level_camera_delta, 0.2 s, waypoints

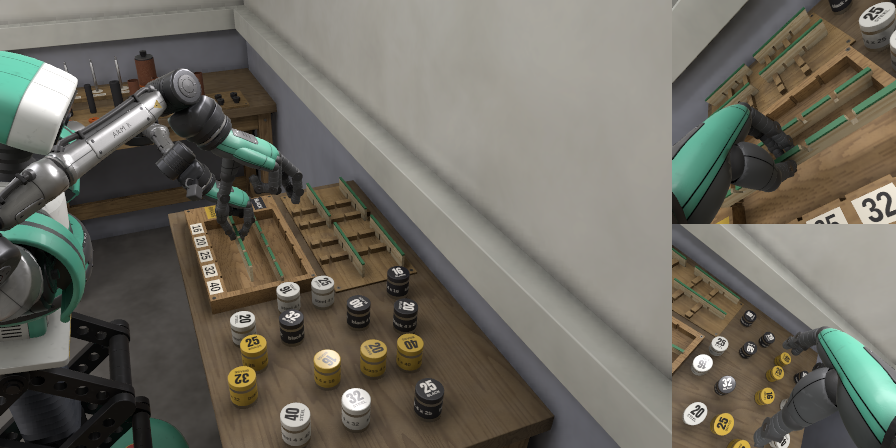R -128 452 786, 0 100 0, 94 0 34, 96, tips 15 -12 123, 24 105 124, 6 106 125, -10 40 67, -22 39 60. L -229 706 1075, -1 100 0, -94 0 -35, 1, tips 15 -38 124, 24 -54 125, 6 -54 125, -10 -42 56, -22 -41 51. Base. Camera 1642, 0 54 84, 100 1 0

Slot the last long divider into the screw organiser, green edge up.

R500500500t500500500i500500500m499500500r500500500l500500500 L501503500502499501499t501487496i498507497m500504498r500500500l500500500 B500500500
